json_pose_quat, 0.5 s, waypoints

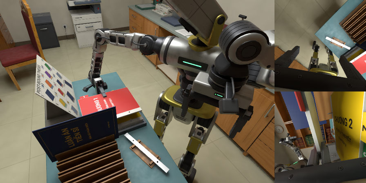R 215 -414 129, 50 87 -3, 1 -4 -100, 7. L 383 128 433, 0 0 -100, 0 -100 0, 110. Base. Camera 707 123 755, -65 -41 -64, -54 84 1
{"right": {"position": [0.215, -0.414, 0.129], "rotation": [0.672, -0.694, 0.177, -0.188], "gripper": 0.007}, "left": {"position": [0.383, 0.128, 0.433], "rotation": [0.000, 1.000, 0.001, 0.000], "gripper": 0.110}, "base": [0.000, 0.000, 0.000]}

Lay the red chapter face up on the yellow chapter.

{"right": {"position": [0.207, -0.406, 0.112], "rotation": [0.666, -0.698, 0.192, -0.182], "gripper": 0.000}}
